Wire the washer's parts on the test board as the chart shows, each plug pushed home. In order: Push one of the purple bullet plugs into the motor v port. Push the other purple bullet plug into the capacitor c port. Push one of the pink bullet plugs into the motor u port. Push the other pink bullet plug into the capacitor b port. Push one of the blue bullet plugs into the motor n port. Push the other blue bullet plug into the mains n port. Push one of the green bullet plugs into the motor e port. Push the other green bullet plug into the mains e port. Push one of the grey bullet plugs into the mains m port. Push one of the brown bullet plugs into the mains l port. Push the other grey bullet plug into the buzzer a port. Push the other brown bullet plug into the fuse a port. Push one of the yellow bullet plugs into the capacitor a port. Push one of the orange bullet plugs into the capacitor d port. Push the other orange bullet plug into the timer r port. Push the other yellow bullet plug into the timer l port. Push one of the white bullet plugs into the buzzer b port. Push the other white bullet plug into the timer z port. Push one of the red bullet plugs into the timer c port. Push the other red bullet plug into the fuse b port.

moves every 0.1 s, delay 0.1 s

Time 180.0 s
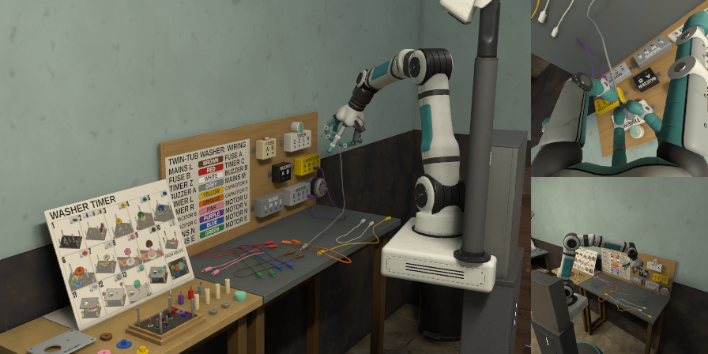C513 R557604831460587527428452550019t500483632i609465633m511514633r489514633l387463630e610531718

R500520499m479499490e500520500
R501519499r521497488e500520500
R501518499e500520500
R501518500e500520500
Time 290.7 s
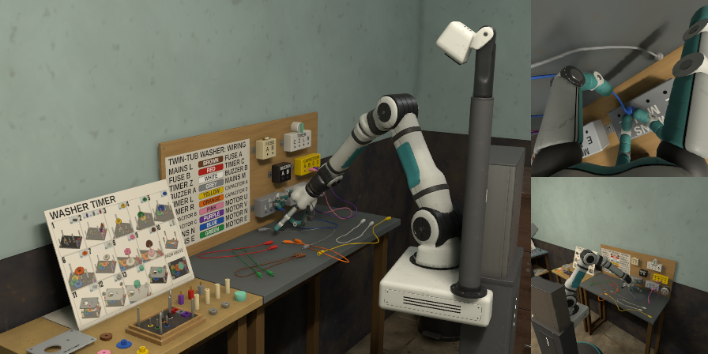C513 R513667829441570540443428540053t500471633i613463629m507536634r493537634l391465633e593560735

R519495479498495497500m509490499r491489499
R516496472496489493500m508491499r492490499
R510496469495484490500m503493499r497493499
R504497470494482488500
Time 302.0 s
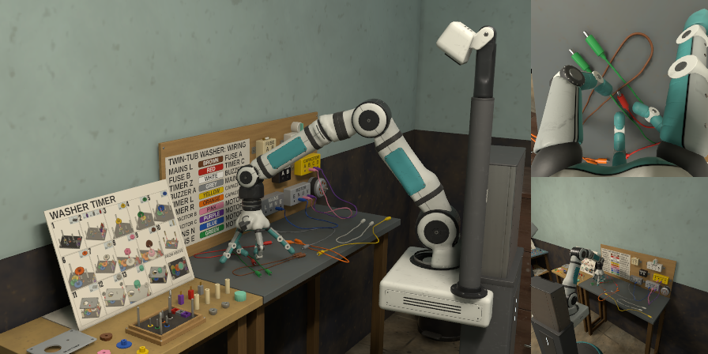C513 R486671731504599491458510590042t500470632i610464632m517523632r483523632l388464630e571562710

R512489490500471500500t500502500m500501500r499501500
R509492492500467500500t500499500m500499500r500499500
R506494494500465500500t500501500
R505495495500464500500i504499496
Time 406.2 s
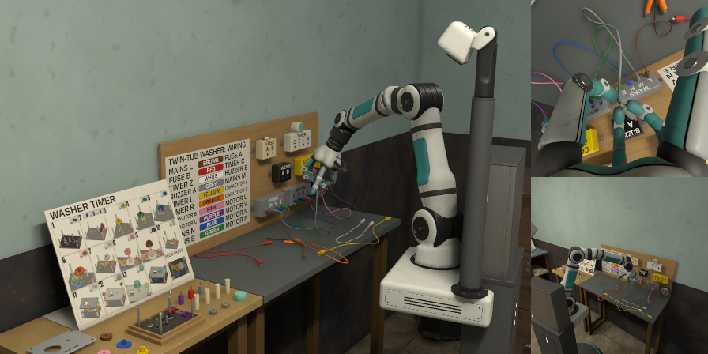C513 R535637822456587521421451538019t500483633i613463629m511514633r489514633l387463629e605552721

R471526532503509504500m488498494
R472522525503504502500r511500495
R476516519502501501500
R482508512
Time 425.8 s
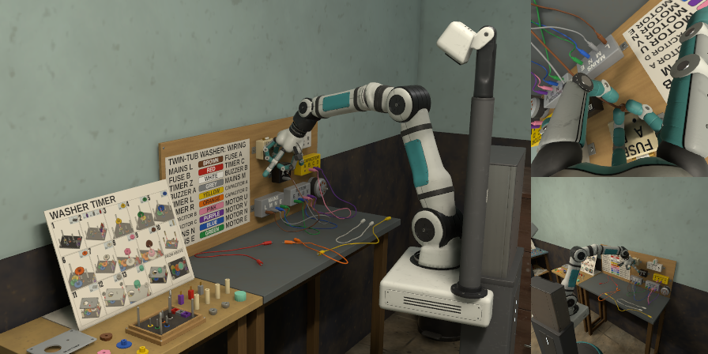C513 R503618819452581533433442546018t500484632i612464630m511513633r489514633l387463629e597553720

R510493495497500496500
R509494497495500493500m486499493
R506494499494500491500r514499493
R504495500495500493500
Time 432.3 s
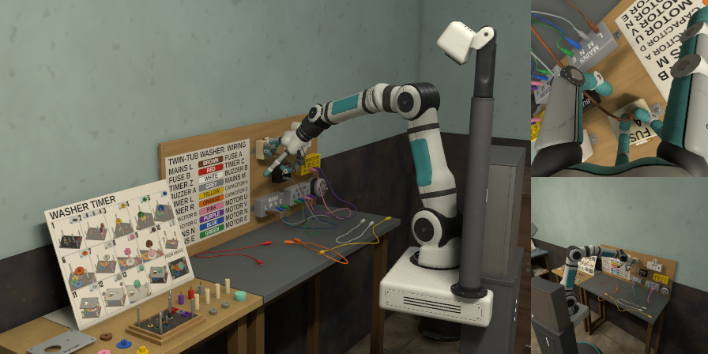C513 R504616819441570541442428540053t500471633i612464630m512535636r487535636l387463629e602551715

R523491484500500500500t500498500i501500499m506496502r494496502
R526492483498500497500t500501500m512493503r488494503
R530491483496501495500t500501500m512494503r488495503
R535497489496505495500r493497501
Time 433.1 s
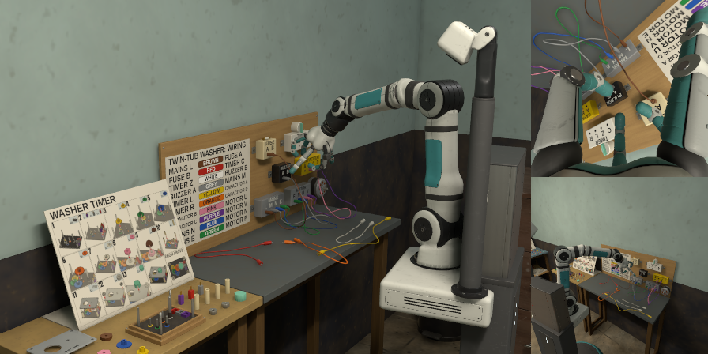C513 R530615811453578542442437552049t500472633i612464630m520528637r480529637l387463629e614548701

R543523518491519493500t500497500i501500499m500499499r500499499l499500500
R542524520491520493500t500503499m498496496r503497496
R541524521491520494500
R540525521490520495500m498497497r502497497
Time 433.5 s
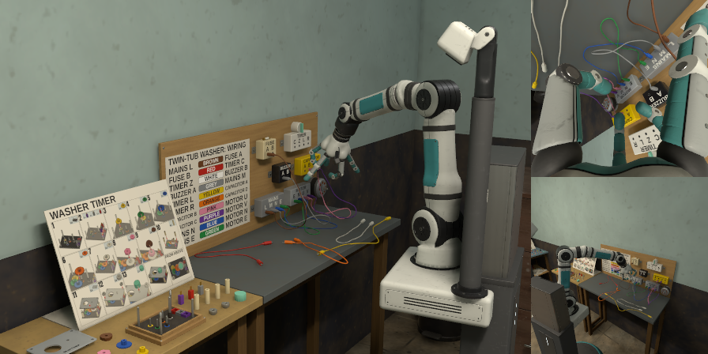C513 R549625818474587542454451574049t500469633i611464631m520527635r480527635l387463629e612548705

R540525521489520495500i502499498m498497499r502497499
R540525522489520496500m498497500r502497500
R539525522490519497500
R539525522490519498500t500501500m499499500
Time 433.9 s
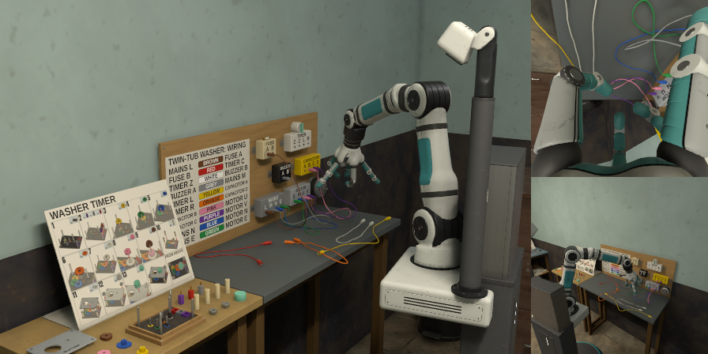C513 R569638829492595531480468593041t500472632i612464630m517523633r483523633l388464630e608551720

R539525522489520498500
R539526523489520499500
R539526523489519500500
R539527522490519501500
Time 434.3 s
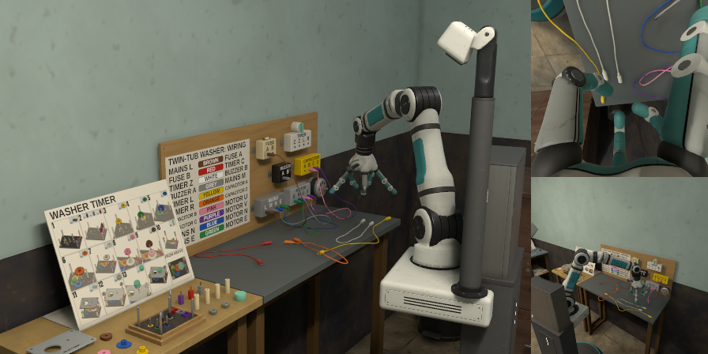C513 R583648837501599517504483598039t500473632i612464630m516522633r484522633l388464630e607556732

R538527522490519502500
R535526520491518503500
R532525518492516503500
R525522514494512502500
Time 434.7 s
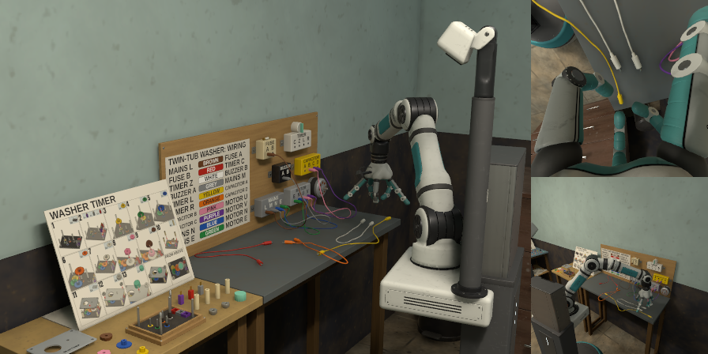C513 R601661848499600499535501594039t500473632i612464630m516522633r484522633l388464630e612568753

R518519510496509502500
R509510505498505501500
R503502501
hold
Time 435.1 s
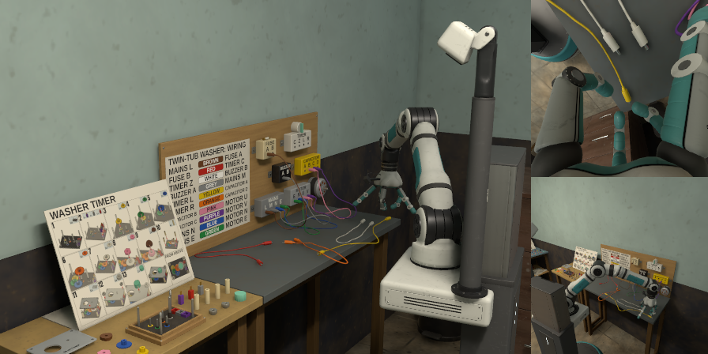C513 R608668852497600493546507589039t500473632i612464630m516522633r484522633l388464630e614573759

hold
hold
hold
R499499498
hold
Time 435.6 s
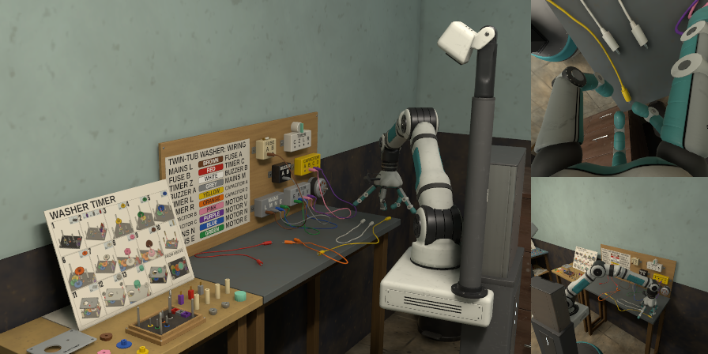C513 R608668852497600494545507589039t500473632i612464630m516522633r484522633l388464630e614573759

hold
hold
R499507497500499500500
R499516496
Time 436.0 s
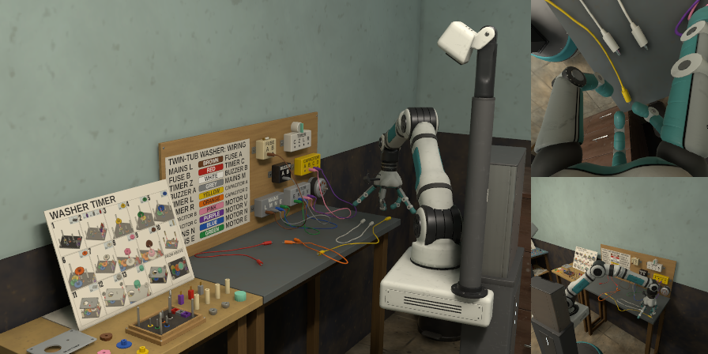C513 R607669851497600494545507589039t500473632i612464630m516522633r484522633l388464630e614573759

R499521496500499500500
R499520497
R499516498
R500511498
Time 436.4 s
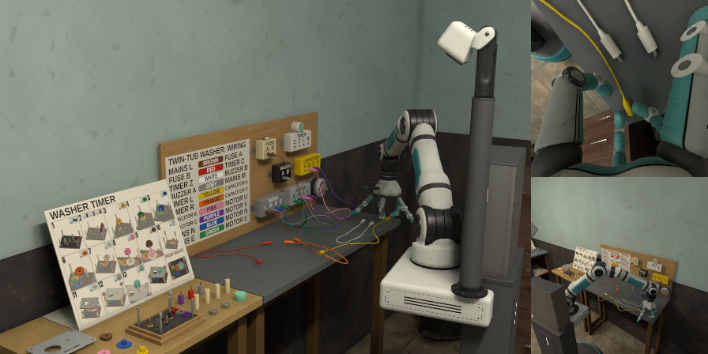C513 R607678850497600493544507589039t500473632i612464630m516522633r484522633l388464630e613575761

R500506499
R500503499
R500501499
hold
Rt500502500m499499500r501499500
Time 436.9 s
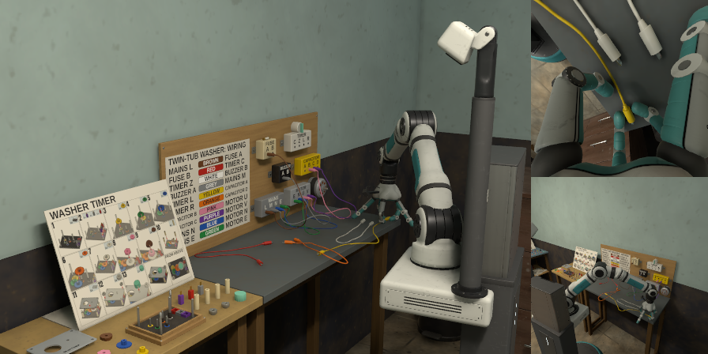C513 R607680850497600494544507589038t500473632i612464630m516522632r484522632l388464630e613576761

Rt500505500m497496500r503496500
Rt500508500m495493500r505493500
Rt500504500m497497500r503496500
Rt500504500r503496500
Rt500499500r501500500l499499499
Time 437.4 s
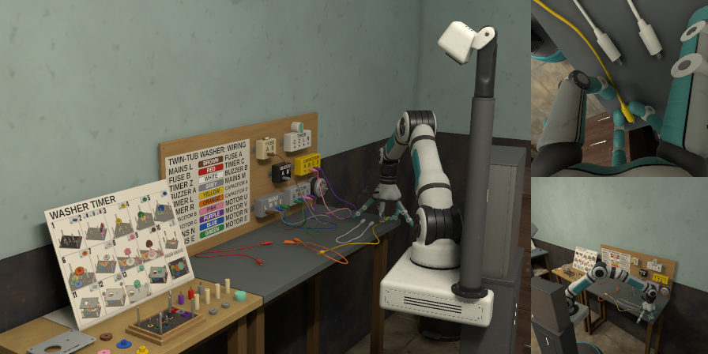C513 R607680850497600494544507589026t500479632i612464630m513517632r487517632l388464630e613576761

Rt500501498i499500500m498498499r502499499l501500500
Rt500503497i496501503m497497498r503498498l503501503
Rt500504497i494502506m496496497r503497497l506502505
Ri494502505r503497498l506502505
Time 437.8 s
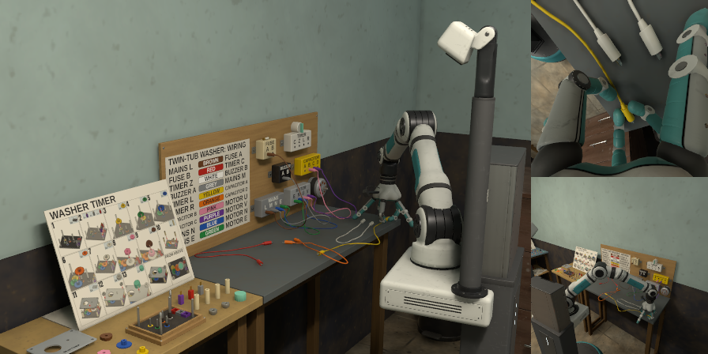C513 R607681850497600494544507589023t500482630i607465634m513515631r488516632l390464632e613576761

Rt500502499i495502504l506502505
Ri495502504m497498499l506502505
Ri495502504l506502504
Rt500501500r504498498l505502504
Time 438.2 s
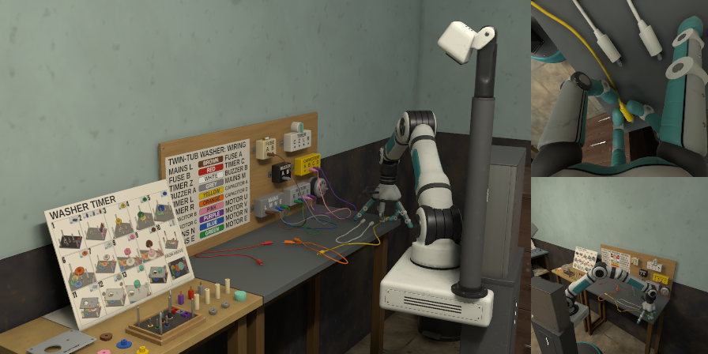C513 R607681850497600494544507589019t500484629i605466636m512514631r487514631l396466637e613576761

Rt500502500i495501503l503501502
Rm496499499l503501502
Rl501500500
Rt500501500i494502504m496498499r504498499
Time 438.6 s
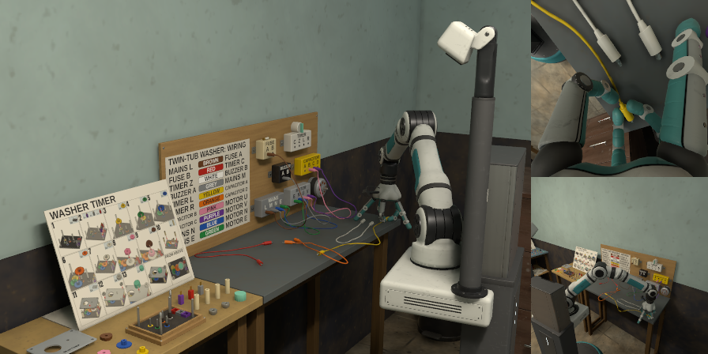C513 R607680850496600494544507589018t500485630i603466637m512513631r488513631l403468642e613576761

hold
R501498499t500502499m496498498
R501495499t500502499i494502504m495498498r505498498
R500490499i494502504
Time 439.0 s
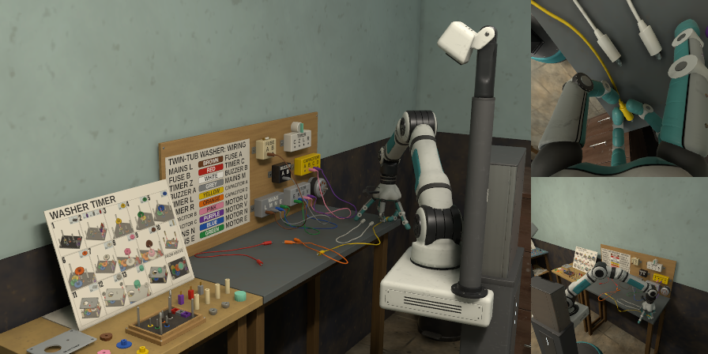C513 R607680850496600494544507589017t500486630i601467638m512512632r488513632l406469643e613576761

R500484499t500497503i512496490m498502501r502501501l482494486
R500479499i515495488m497502501l480494484
R500478499t500497503i511497491r503502501l484495487
R500480499t500498502i505499496m496501500
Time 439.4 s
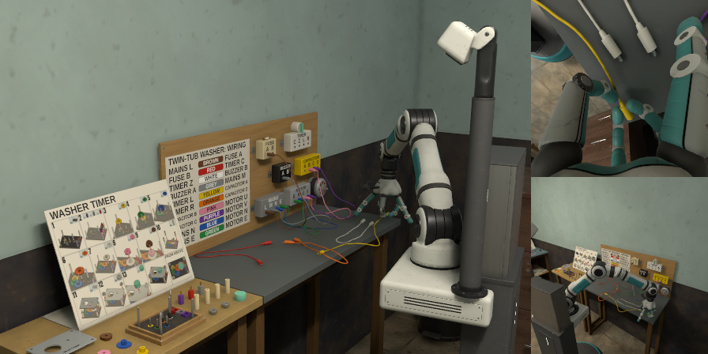C513 R607674850497600494544507589019t500484632i608465633m512513633r488513633l394465635e613574759

R500485499t500499501r504501499l497499497
R500491499t500500499m495501499r505500498
Rt500501499
hold
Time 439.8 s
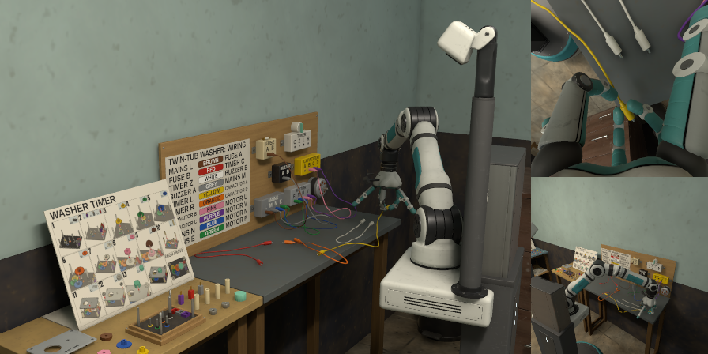C513 R607668850497600494544507589021t500482633i613463629m512514634r488515634l387463629e613573758

Rm495500498r506499497
R500496498501499500500m494500498
R499483498502495500500r506498497
R497467497503490499500r506498496
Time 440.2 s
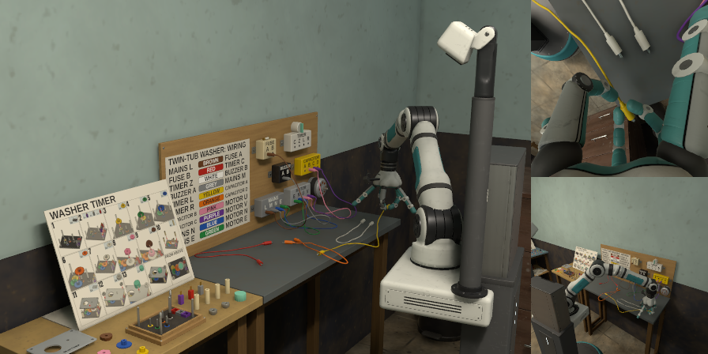C513 R607667850497600494543506590020t500483633i613463629m512514634r488515634l387463629e613572757

R495455497505485498500m493499497r507498496
R492450496508481498500
R488450497510478498500r507498496
R485453497510476498500m493499497
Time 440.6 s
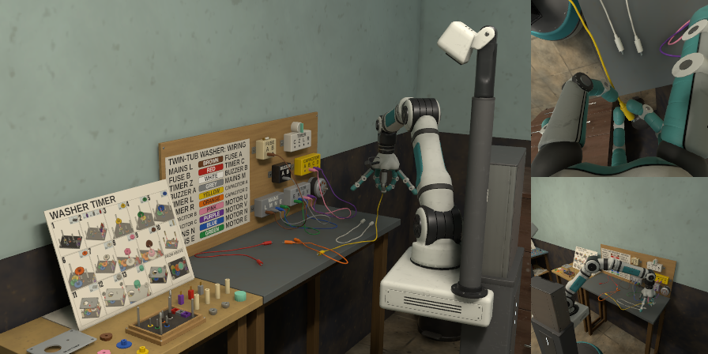C513 R603645850500600506515494599020t500483633i613464629m512514633r488515633l387463629e612563746

R481458499511475499500m492499497r508498496
R477462500513475501500
R473467501513474502500
R469472503513474503500m492499497r509497496
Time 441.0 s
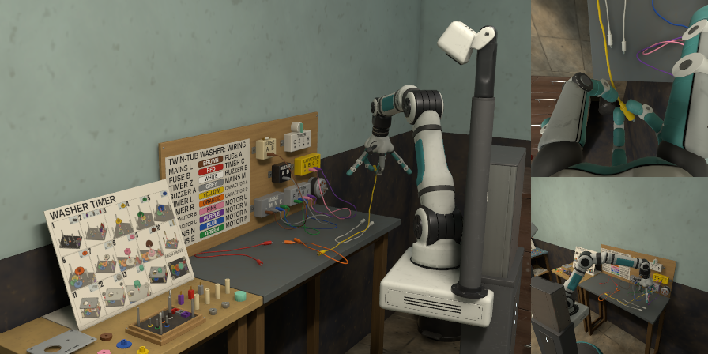C513 R593629850494597523477476594020t500483633i613464629m511514633r488515633l387463629e611557735

R466477506512475505500
R463480508512475506500m491500496r509497495
R459484511511475506500
R456487513509477507500r509497495
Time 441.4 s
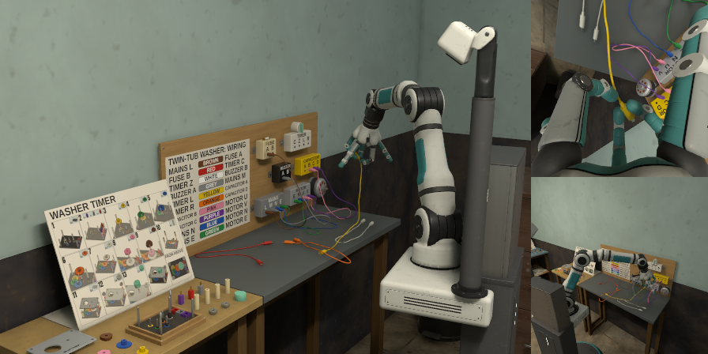C513 R578621854478592533450460577019t500483633i613464629m511514633r489514633l387463629e610556732

R452493516508479507500
R450498519507481507500m490500496r510498495
R451504522505485506500
R454509523503489504500
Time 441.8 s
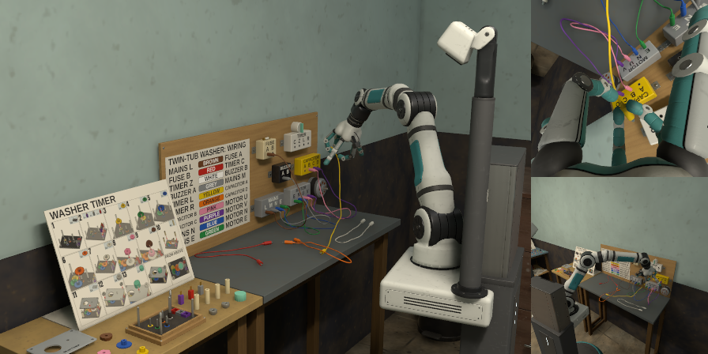C513 R557618861460585533434448554019t500483633i613464629m511514633r489514633l387463629e606559739

R462512521502493503500r511498495
R470512518
R481507512m489500496r511498494
R488502507
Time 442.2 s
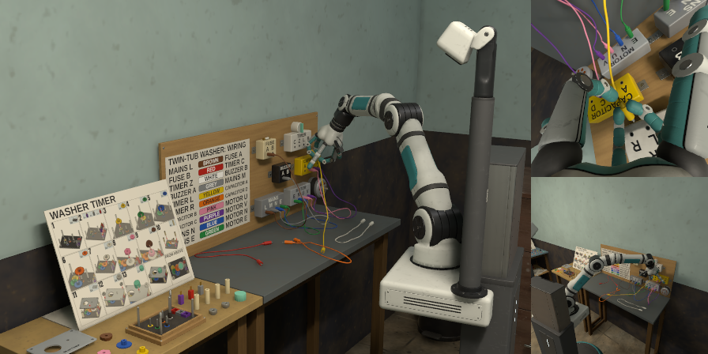C513 R541623870454583531431445547019t500483633i613464629m511514633r489514633l387463629e600569752

R492498505
R494498504
R496498502r512498494
R499496500m488500496
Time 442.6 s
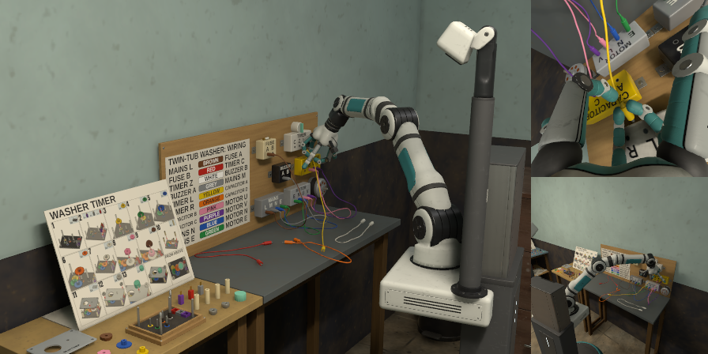C513 R537623873454583531432444547019t500483633i613464629m511514633r489514633l387463629e597573756

R502495498501499501500
R503493498
R503491498501500501500m488500495
R503489498501501502500r513498494
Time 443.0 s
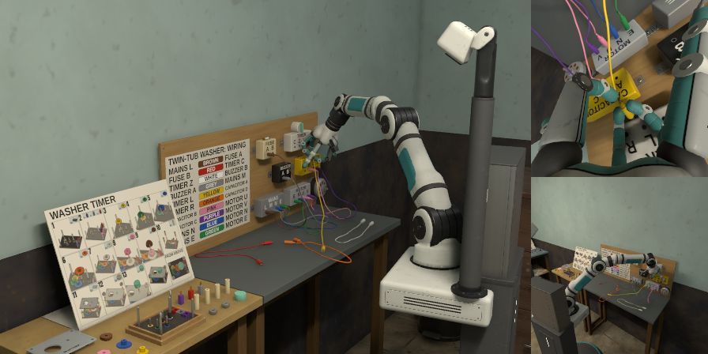C513 R538622872453582532432443546019t500483633i613464629m511513633r489514633l387463629e598573755

R503488498502500502500
R504490498m487500495
R505493497501500501500
R507496495t500499501m487500494
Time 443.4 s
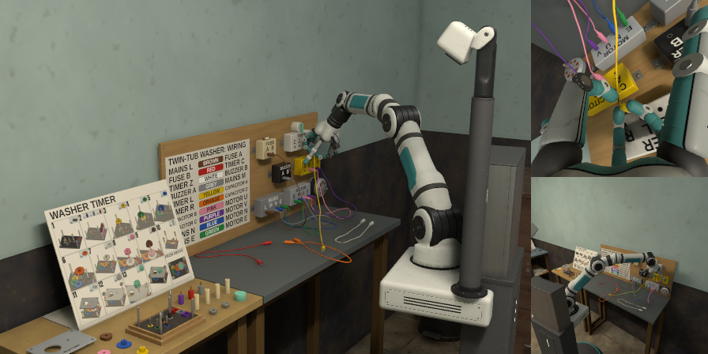C513 R539619872452581533433442545019t500484632i613464629m511514634r489514633l387463629e599571754

R512502491502500498500
R515511489504500494500m486499493r514499493
R511523491506501490500
R506532494506501488500
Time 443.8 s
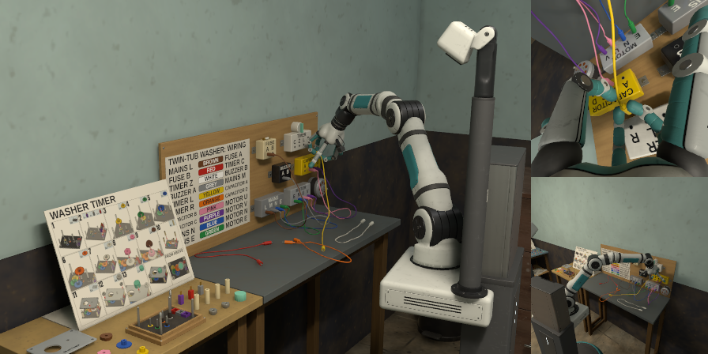C513 R544624869458583538429444543019t500483633i613464629m511515633r489513633l387463629e600566748

R502535497505501488500r514499493
R499533500504501489500m486498493
R496527502501501492500
R494521503499501495500m486498492
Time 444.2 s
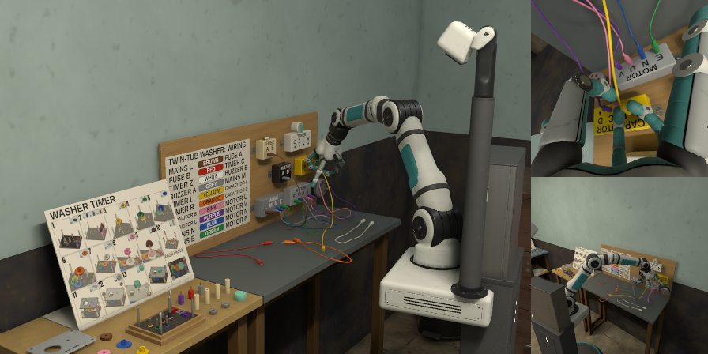C513 R544637869471586543421453540019t500483633i613464629m511515633r489513633l387463629e598566747

R496511502m485498492
Rm485497492
Rr515500493
hold
